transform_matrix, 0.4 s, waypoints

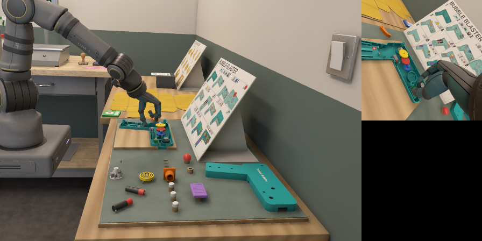R 468 17 89, 0 0 -100, 92 40 0, 11, tips 13 22 104, 13 56 105, 5 37 62. Base. Camera 451 -1063 442, 11 95 -30, 99 -9 5
matrix: -0.401 0.916 0.001 0.468 0.916 0.401 0.000 0.017 -0.001 0.001 -1.000 0.089; gripper: 0.011; thumb: 0.013 0.022 0.104; index: 0.013 0.056 0.105; middle: 0.005 0.037 0.062
base: 0.000 0.000 0.000

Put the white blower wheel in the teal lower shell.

matrix: -0.329 0.944 0.002 0.411 0.944 0.329 0.003 -0.141 0.002 0.003 -1.000 0.092; gripper: 0.012; thumb: 0.013 0.022 0.105; index: 0.013 0.057 0.105; middle: 0.005 0.037 0.063
